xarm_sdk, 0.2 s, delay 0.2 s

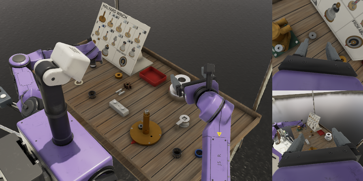R 438 -176 477, 49 85 -20, 87 -47 13, 94. L 551 558 81, 42 47 -78, 75 -66 0, 59. Base. Camera -183 -618 1070, 50 56 -66, 75 -66 1
right.set_servo_cartesian([438.2, -175.9, 477.3, 146.8, -76.3, 94.0])
right.set_gripper_position(850)
left.set_servo_cartesian([551.1, 557.8, 80.7, 179.7, -38.9, 48.9])
left.set_gripper_position(536)
base.move(0.0, 0.0, 0.0)

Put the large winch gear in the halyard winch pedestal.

right.set_servo_cartesian([438.2, -175.9, 477.4, 146.8, -76.3, 94.0])
left.set_servo_cartesian([559.3, 599.9, 57.7, 180.1, -38.8, 60.3])
base.move(-0.1, 0.0, 0.0)
